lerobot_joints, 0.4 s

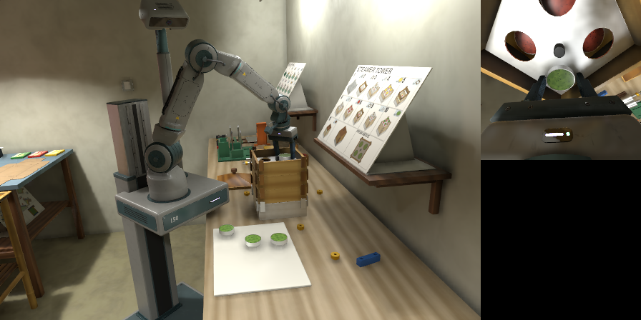R joints -28 22 33 111 -8 42 -31, 317 412 220, -2 18 -98, -100 -9 0, 61. Torso joints 519. Base. Camera 1078 -683 615, -65 70 -29, 74 67 -6
{"j1.pos": -28.3, "j2.pos": 22.2, "j3.pos": 32.6, "j4.pos": 110.6, "j5.pos": -8.2, "j6.pos": 42.3, "j7.pos": -31.4, "grip.pos": 56, "t1.pos": 519.2, "forward.pos": 0.0, "left.pos": 0.0, "turn_left.pos": 0.0}

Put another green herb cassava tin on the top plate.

{"j1.pos": -26.9, "j2.pos": 19.2, "j3.pos": 33.9, "j4.pos": 107.8, "j5.pos": -5.9, "j6.pos": 47.9, "j7.pos": -32.9, "grip.pos": 56, "t1.pos": 519.2, "forward.pos": 0.0, "left.pos": 0.1, "turn_left.pos": 0.0}
